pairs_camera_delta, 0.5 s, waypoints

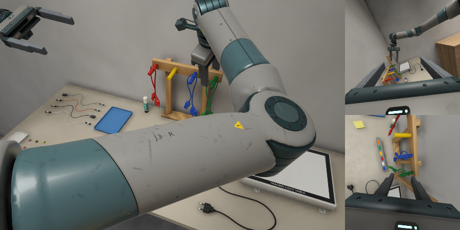R 124 -133 790, 14 41 90, 56 -78 27, 62. L -347 -240 718, 93 29 -21, -36 80 -49, 128. Camera 1571, 0 -74 -67

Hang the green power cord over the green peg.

R: position x=-28 y=+35 z=-65 rotation rx=+0.2 ry=-0.1 rz=+0.0 grip=+8 | L: position x=+0 y=+0 z=+0 rotation rx=+0.1 ry=-0.1 rz=+0.0
